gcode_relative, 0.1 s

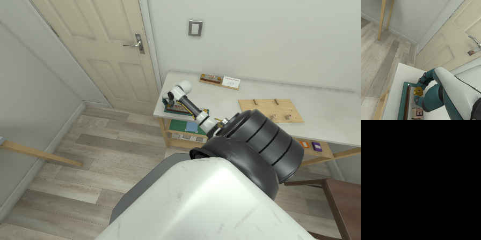R 484 -353 43, -1 0 -100, 96 27 0, 20, tips 14 30 124, 24 65 125, 6 64 125, -9 40 59, -21 40 53. Base. Head -43 58. Camera 43 -52 708, 38 -35 -85, -68 -73 0

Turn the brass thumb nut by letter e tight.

G91 G1 X0.0 Y0.0 Z0.0 A0.1 B0.0 C-10.7 S5.3
M100 (ring) 0.1 0.9 -1.2
